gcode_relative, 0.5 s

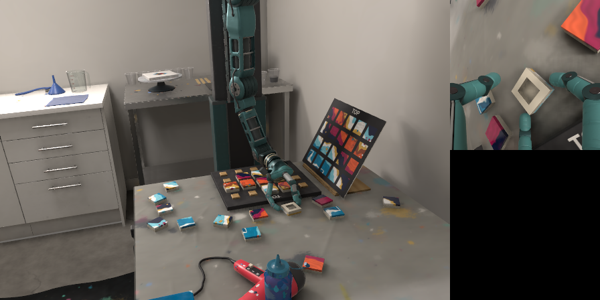R 351 80 31, 69 14 -71, -69 -14 -71, 78, tips 0 -47 152, 41 24 152, -40 23 152. Base. Camera 1457 -317 705, -92 15 -37, 18 98 -6

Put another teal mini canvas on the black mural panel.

G91 G1 X0.0 Y-0.3 Z-2.3 A0.0 B0.0 C0.0 S69.6
M100 (thumb) 0.0 5.1 0.0
M100 (index) -5.0 -3.1 -0.3
M100 (middle) 5.1 -3.1 -0.2
